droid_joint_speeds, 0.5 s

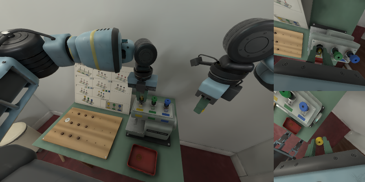R joints 127 37 -77 110 103 -105 -155, 449 -151 251, 0 -1 -100, 77 -63 0, 25. L joints 136 22 -99 95 106 -86 71, 498 65 197, 0 0 -100, 0 -100 0, 21. Torso joints 386. Base. Head 13 41. Camera 204 19 504, 73 17 -66, 23 -97 0

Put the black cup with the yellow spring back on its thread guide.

[0.00, 0.00, 0.00, 0.00, 0.00, 0.00, 0.00, 0.83, -0.02, 0.00, -0.01, 0.01, -0.02, 0.02, 0.01, 0.83, 0.000, 0.000, 0.000, 0.000, 0.00, 0.00]
